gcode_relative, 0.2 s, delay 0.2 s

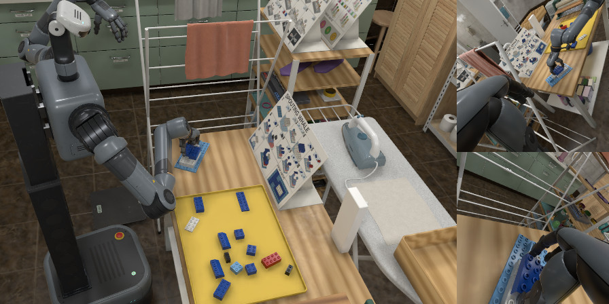R 467 -5 857, 1 -1 -100, 77 64 0, 38, tips 16 10 124, 27 83 125, 6 45 64, -14 42 57. L 280 410 1204, 0 0 -100, -66 75 0, 96, tips 17 13 122, 29 -106 123, 6 -107 125, -18 -107 121. Base. Camera -72 -1281 2129, 37 63 -68, 89 -44 7

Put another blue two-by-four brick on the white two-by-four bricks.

T1 G91 G1 X0.2 Y-0.1 Z-3.7 A0.0 B0.0 C0.0 S22.7
T1 M100 (thumb) 1.6 0.5 0.0
